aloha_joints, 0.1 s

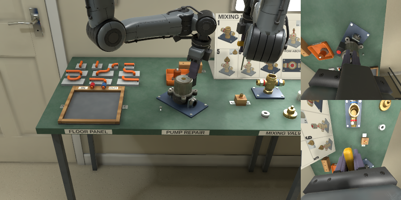R joints -17 -8 14 117 -21 -99 -95, 321 -281 198, 0 0 -100, -99 -17 0, 21. L joints 2 1 -58 92 -37 -97 -22, 226 -67 145, 6 12 -99, -90 44 0, 9. Torso joints 691. Base. Camera -767 89 701, 83 1 -56, 1 -100 0
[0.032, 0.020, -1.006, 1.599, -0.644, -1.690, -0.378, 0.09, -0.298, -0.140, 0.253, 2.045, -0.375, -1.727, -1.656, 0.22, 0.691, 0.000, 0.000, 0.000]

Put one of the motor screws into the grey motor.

[0.070, -0.030, -1.025, 1.530, -0.630, -1.678, -0.372, 0.00, -0.298, -0.142, 0.253, 2.045, -0.375, -1.728, -1.658, 0.16, 0.691, 0.000, 0.000, 0.000]
